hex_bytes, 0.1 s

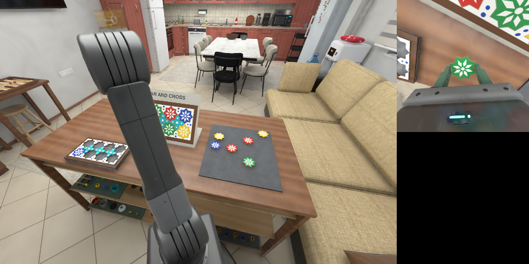R -242 555 566, 0 100 1, 97 0 24, 58. Base. Camera 633, 0 64 77, 100 0 0

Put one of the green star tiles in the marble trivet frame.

86A6E07FB8008008008FB800800800
